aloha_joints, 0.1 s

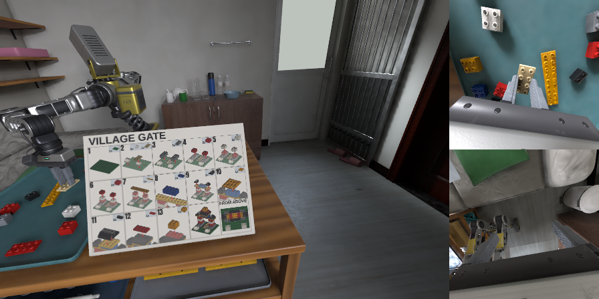R joints 43 97 -22 128 -73 103 -144, 281 -370 952, 0 0 -100, 0 -100 0, 110. L joints 82 53 92 91 95 94 -65, -9 659 842, 0 0 -100, 98 -20 0, 24. Torso joints 302. Base. Camera -519 1271 1210, -9 -89 -44, -99 12 -5
[1.437, 0.929, 1.613, 1.580, 1.655, 1.639, -1.139, 0.22, 0.748, 1.696, -0.387, 2.230, -1.269, 1.797, -2.517, 1.00, 0.302, 0.000, 0.000, 0.000]

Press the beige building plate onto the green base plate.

[1.436, 1.026, 1.632, 1.633, 1.641, 1.632, -1.298, 0.00, 0.748, 1.696, -0.387, 2.230, -1.269, 1.798, -2.517, 1.00, 0.302, 0.000, 0.000, 0.000]
